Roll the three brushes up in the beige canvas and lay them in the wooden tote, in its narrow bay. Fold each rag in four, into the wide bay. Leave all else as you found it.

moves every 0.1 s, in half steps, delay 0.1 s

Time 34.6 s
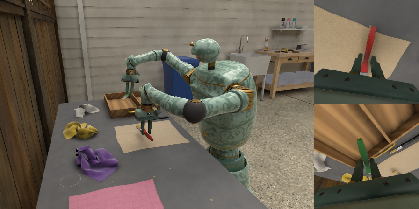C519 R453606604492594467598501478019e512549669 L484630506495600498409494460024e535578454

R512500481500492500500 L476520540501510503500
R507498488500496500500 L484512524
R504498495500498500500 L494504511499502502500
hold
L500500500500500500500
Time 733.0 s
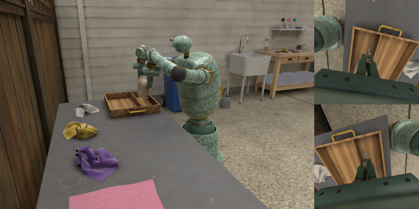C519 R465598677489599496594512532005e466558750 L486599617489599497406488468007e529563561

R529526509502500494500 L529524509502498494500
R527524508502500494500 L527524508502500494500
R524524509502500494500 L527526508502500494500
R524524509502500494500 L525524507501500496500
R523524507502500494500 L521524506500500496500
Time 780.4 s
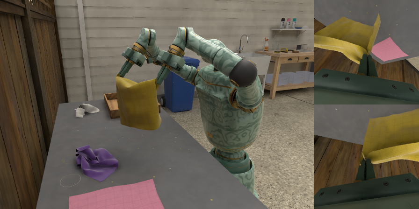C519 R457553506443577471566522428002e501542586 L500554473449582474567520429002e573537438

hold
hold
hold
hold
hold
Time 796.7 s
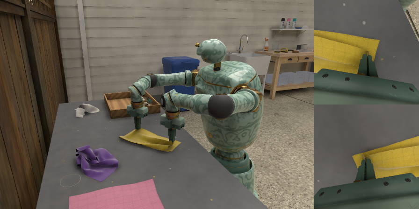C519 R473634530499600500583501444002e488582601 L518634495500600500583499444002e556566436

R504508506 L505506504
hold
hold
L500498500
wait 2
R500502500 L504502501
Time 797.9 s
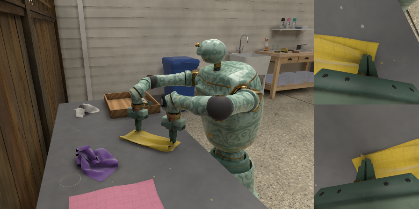C519 R473637531500600500582500443011e488584602 L519637496500600500582500443012e556568436

R494502504 L508500501500500500507
R493500506500500500514 L506500500500500500514
R493500506 L506500500
R493498506500500500507 L509500499500500500507
R493500506 L509500499
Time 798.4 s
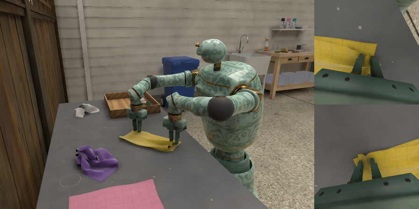C519 R472638531500600500582500443021e488585602 L521637496500600500582500443021e556568435

R494498504500500500504 L507498498500500500504
R496500505 L504498500
R497498503 L504498500
R499500502
hold
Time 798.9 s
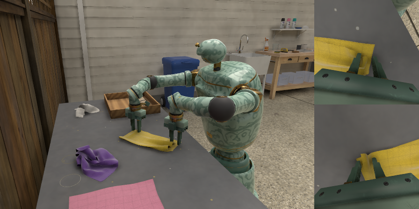C519 R470638533500600500582500443032e488585603 L522637496500600500582500443032e557568435

L502500501
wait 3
R502494501 L502496501
R502490501 L502490501
R502482501 L504484501
R499474502 L505478504
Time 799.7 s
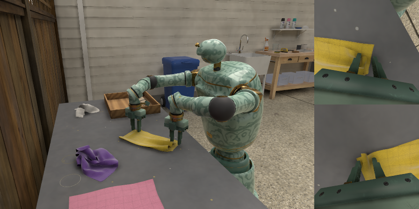C519 R470637533500600500582500443032e488585603 L522637496500600500582500443032e557567435

R499466502499500502500 L503470503500502500500
R500460500 L500464500500504500500
R499456497 L495458496498510499500
R498452495 L490454492498516499500
R498454495 L486454492500518500500
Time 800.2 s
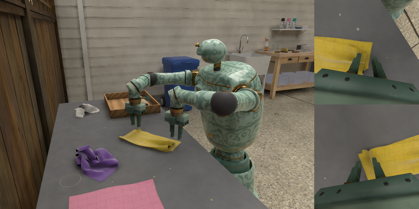C519 R469627532500600500582500443032e488577602 L522627496500600500579500439032e559561435

R499460497 L486460491500516500500
R499470497 L489470494500512500500
R501480498 L493482495500508500500
R500490500 L497492497
L500496500
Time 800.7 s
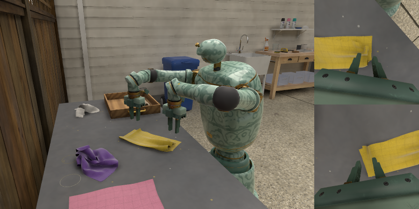C519 R469619532500600500582500443032e488573601 L519620494500600500571500430032e560558435

hold
hold
hold
R503498497 L503500497 B500499500
R505498493 L505500493 B501497500
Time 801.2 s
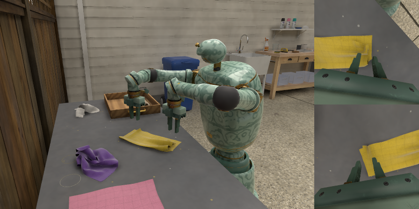C519 R469619532500600500582500443032e488573601 L519620494500600500571500430032e560558435

R507498492 L507498492 B501495500
R509500488 L509498488 B502493500
R512498485 L512498485 B503491500
R513498482 L513500482 B503489500
R516500480 L514500480 B503488500
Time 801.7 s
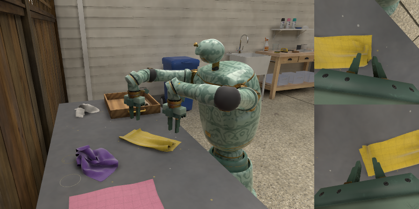C519 R469619531500600500582500443032e486572602 L519620494500600500571500430032e561559436

R519498479 L517498479 B504487501
R518498475 L518498475 B504485501
R519498473 L519500473 B505484500
R520498475 L520498475 B505484500
R518498475 L518498475 B504485500
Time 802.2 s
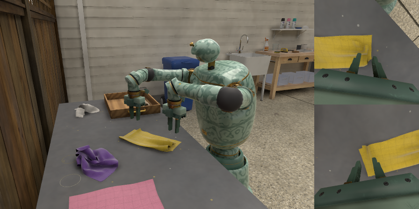C519 R469619532500600500582500443032e484572602 L519620494500600500571500430032e564560437

R519500473e505506476 L519500473 B504485501
R520498475 L518498475 B504485500
R517500477 L516498476 B504485500
R516498480 L514498480 B504487500
R516498480 L515500482 B504488501
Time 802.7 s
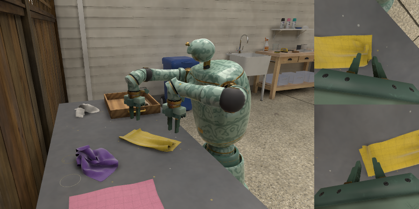C519 R469619532500600500582500443032e480572603 L519619494500600500572500430032e567561440

R513498483 L513500483 B503490500
R509498488 L509498486 B502492500
R508498490 L508498490 B502494500
L507500494 B501496500
R503500497 L503500497
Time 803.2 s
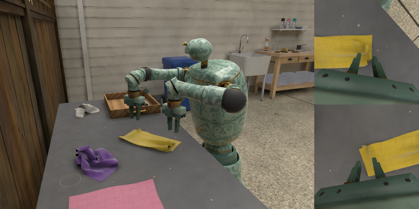C519 R469619531500600500582500443032e479572603 L519619494500600500572500430032e569562442

hold
hold
hold
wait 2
L498498499500504500500
R502500501 L494498500500510500500
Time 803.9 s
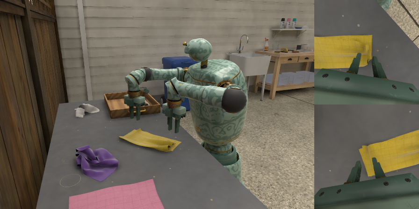C519 R469619531500600500582500443032e479572603 L519620494500600500571500430032e569562442

L487498499500518500500
R504502501 L484496498500524500500
R504502501 L477494498500532500500
R504502501 L475494497500536500500
R504502501497500501500 L474494496500538500500
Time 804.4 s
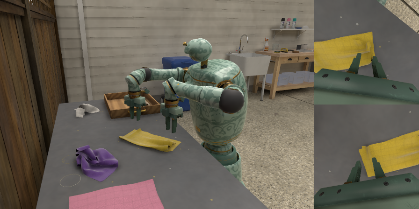C519 R470620532500600500582500443032e478572603 L515619493500600500558500418032e567563443

R504504501 L472494496499538502500
R504502501 L472494496499538502500
R504502500 L472494496499538502500
R504502500 L474496496500538500500
R504504501 L474494496500540500500
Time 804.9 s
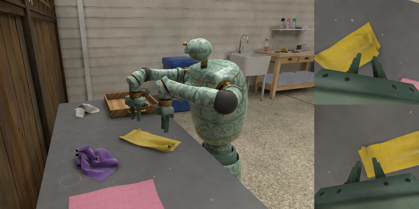C519 R470620532499600498582500443032e478573604 L508618492500600500527500404032e562565444

R504504501 L474494496500538500500
R504502501499500502497 L474494496499538502500
R504502501 L472494496499538502500
R504502501 L472494496500538500500
R504504501 L473494498500538500500
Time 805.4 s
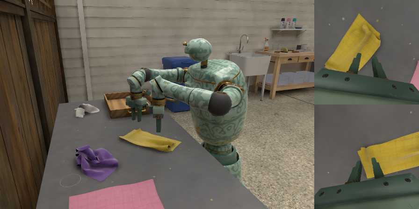C519 R471621532498600498582500443029e478573605 L501616491500600500491500400032e557567446

R504502501498500499500 L474496496499538502497
R504502501 L474494496499538502500
R504502501 L474494496500538500500
R504502500 L474494496500538500500
R504502500 L471496498499538502500
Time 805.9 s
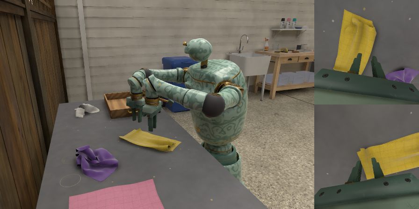C519 R472623532499600497582500443029e478574605 L493615489501600501455501411029e551570449

R506502500499500502500 L472496500499538502500
R504502501 L473498505500538500500
R502502501 L472500506499538502500
R502502501 L471504508499538502500
L472506511499538502500
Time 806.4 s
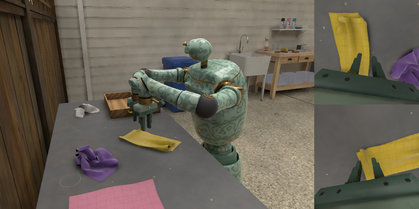C519 R473624532498600497582500443029e477574606 L485615490500600501427500432029e545573453

R502500501 L472506513500538500500
R502502501 L472504513500538500500
R503502499 L472504511499538502500e474522522
R503502499 L472506513499538502500e474524522
L472506513499538502500e474520524
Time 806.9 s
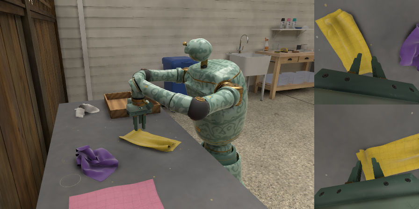C519 R473624532498600497582500443029e477575606 L478617492500600501409501458029e539577457

R502502501 L472504513499538502500e476518525
L472504513499538502500
R504502500 L472504511500538500500
L472506511500538500500
R503502499 L472506513499538502500
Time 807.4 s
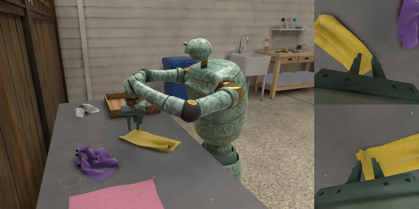C519 R473625532498600497582500443029e478575605 L470618495500600501400500492029e533582464

L472504513499538502500
R502502501 L472504513499538502500
R502502501 L472506513499538502500
R503504499 L475510514500536500500
R503504499 L478512517500532500500
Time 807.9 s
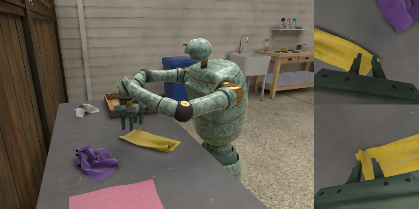C519 R473626532498600497582500443029e478576605 L462620498500600501404500527029e527585472

R503506499 L481518521502530501500
R503506499 L486524525502526501500
R501506498 L490524526502522501500
R501506498 L493522523502518501500
R503504499 L496516518503512499500
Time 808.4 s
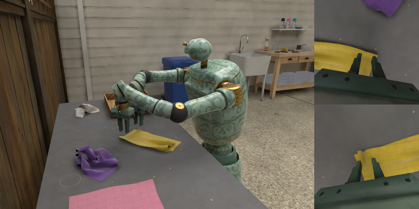C519 R474627531498600497582500443029e478577605 L457625503501600502414500551029e523590480

R503502499 L498510510501506498500
L500504506500504500500
hold
hold
hold
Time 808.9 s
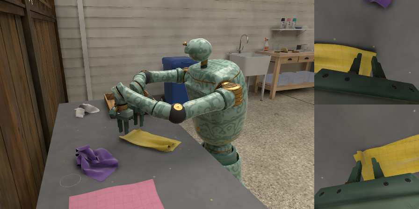C519 R474628531498600497582500443029e478577605 L457628506502600503418500557029e522591482

R499502502 L502500501
R499506502 L501504503
R501512503 L501510503
R501516503 L501516503
R501520503 L501520503
R501522503 L501520503
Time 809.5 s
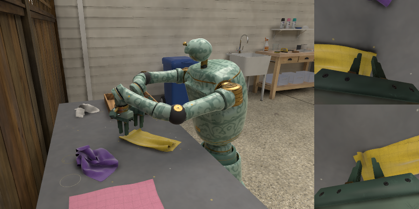C519 R474631531498600497582500443029e478580605 L457631506502600503418500557029e522594483

R501520503 L502520501
R502518501 L502518501
R502514501 L502514501
R502512501 L502512501
R500508500 L502508501
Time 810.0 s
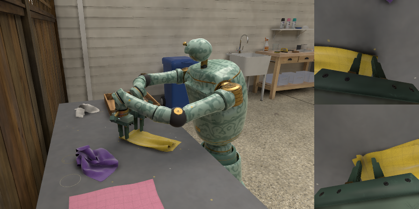C519 R474636531498600497582500443029e477582605 L457636507502600503418500557029e523596483

L502506501
R502500501
R502500501
hold
L500498500
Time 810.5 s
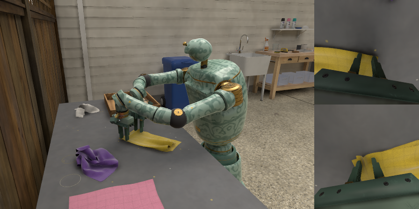C519 R473637531498600497582500443029e478583605 L457638507502600503418500557029e523597483

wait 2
R502500501 L502500501
R502504501 L502504501
R502506501 L502506501
R500506500 L500506500
R500506500 L500506500
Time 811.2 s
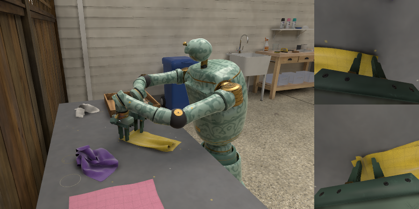C519 R474638531498600497582500443029e478584605 L457639507502600503418500557029e523598483

R502506501 L502506501
L502506501
L500508500
hold
R500506500501500498493 L502506501500500500493
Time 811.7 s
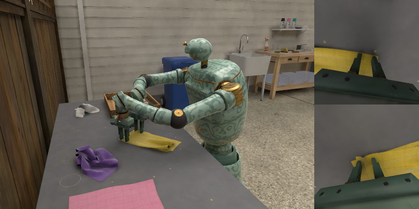C519 R474638531498600497582500443029e478584605 L457639507502600503418500557029e523598483

L503506499
R503506499500500500493 L503508497500498500496
hold
R503504499500500500495 L503506497501500498493
R503504499 L505506498
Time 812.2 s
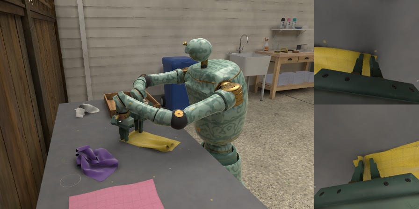C519 R474638531498600497582500443013e478584605 L457639507501600503417499556012e523599482

R503506499500500500495 L505506498498500499496
R505506498 L505506498
R505504498498500499497 L504508495500500500497
R505506498 L504508495501500498500
R503506497500500500497 L506506496
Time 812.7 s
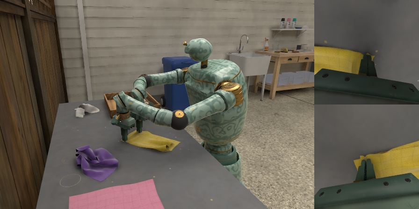C519 R474638531498600496582500443003e478584605 L458639506501600504418499557000e524599482

hold
hold
R502506501501500498504
hold
hold
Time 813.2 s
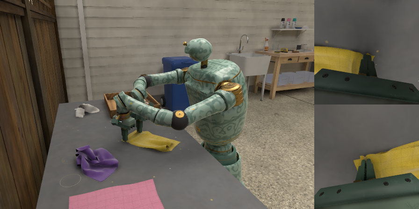C519 R475638530498600497582500443002e478584604 L458639506501600504417499556000e524599481

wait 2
L501500498
hold
L501492498498500499500
L501484498498500499516
L501476498
